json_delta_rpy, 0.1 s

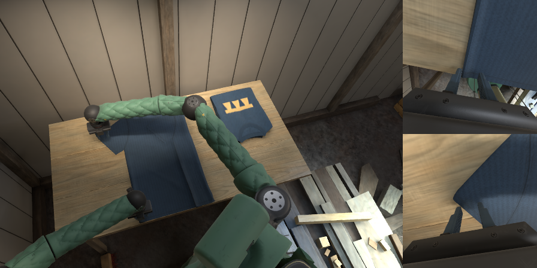R 975 -46 39, 0 0 -100, -47 -88 0, 37. L 492 85 40, 0 1 -100, -47 -88 -1, 37. Base. Camera 65 222 1430, 34 -41 -85, -71 -70 5

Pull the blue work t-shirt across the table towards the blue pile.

{"right": {"position": {"x": 0.0, "y": -1.1, "z": -0.9}, "grip": 0.38}, "left": {"position": {"x": -0.1, "y": -1.0, "z": -0.3}, "grip": 0.38}}
